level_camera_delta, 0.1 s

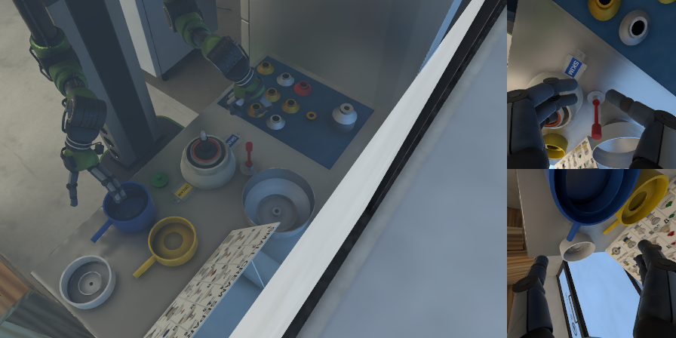R -409 900 472, 23 76 -60, 94 -32 -5, 126, tips 0 -75 146, 12 74 147, -12 74 147. L -11 927 786, -4 100 0, 99 4 -15, 36, tips 0 27 129, 12 -26 131, -12 -26 131. Base. Camera 1844, 1 85 53, 100 -1 0

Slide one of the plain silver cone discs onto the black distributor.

R500500500t500500500i500500500m500500500 L546539536500500497501t500500500i500500500m500500500 B500500500
